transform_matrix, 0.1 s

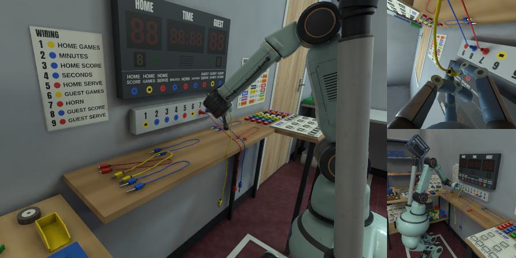R 437 -89 1059, 46 -86 -22, 88 43 18, 21, tips 0 28 101, 13 4 146, -13 3 145. Base. Camera -92 719 1262, 62 -72 -32, -74 -67 5
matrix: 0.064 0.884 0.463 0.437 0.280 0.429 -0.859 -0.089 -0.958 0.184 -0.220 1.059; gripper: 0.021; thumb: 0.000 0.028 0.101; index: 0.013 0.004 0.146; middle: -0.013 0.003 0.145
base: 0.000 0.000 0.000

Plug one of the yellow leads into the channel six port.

matrix: 0.013 0.833 0.554 0.480 0.097 0.550 -0.829 -0.087 -0.995 0.065 -0.074 1.027; gripper: 0.006; index: 0.002 0.003 0.141; middle: -0.002 0.002 0.141
